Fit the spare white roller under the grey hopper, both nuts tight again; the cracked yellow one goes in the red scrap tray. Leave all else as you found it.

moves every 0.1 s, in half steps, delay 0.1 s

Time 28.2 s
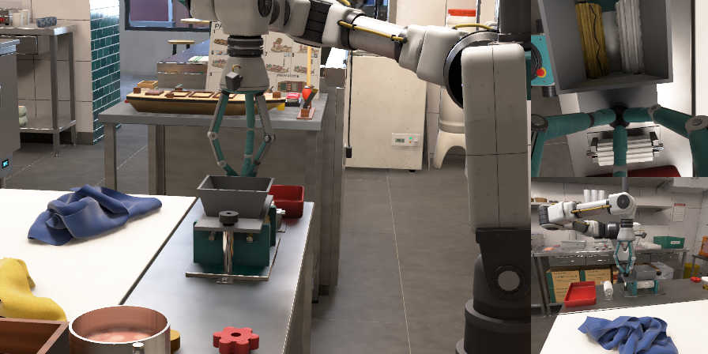C513 R492583617500600500434500575011t500488699i510506699m491506699e526521698

R501498498500654500500
R502498497500656500500
R502498497500656500500
R502498497500656500500e510478503
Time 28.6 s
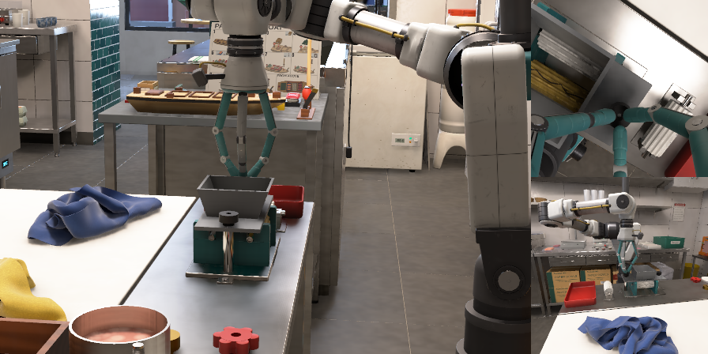C513 R492583617500600500518500598011t500488699i510506699m491506699e527517698

R501500498502654501500
R501498498502654501500
R504500497500654500500e509474500
R502498497500654500500
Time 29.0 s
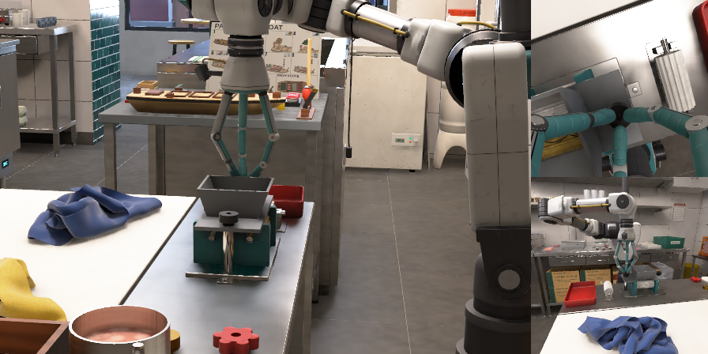C513 R492583617500600500588500548011t500488699i510506699m491506699e528513698

R502498497500656500500
R501498498500656500500
R501498498500656500500e512474502
R501498498500654500500
